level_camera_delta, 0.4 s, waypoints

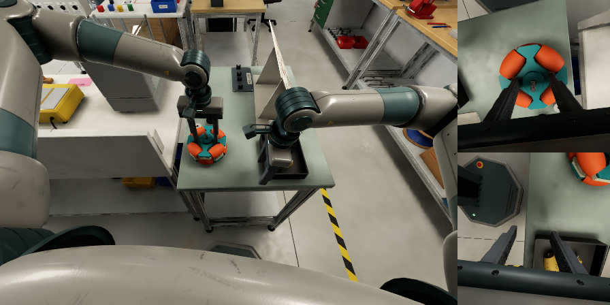R 108 508 270, -10 99 0, 5 0 100, 69. L -82 504 401, 0 100 0, -100 0 5, 62. Base. Head 8 56. Camera 590, 0 83 56, 100 0 0

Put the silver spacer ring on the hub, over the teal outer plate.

R460515548503500539500 L474473560500458499486 B500500500
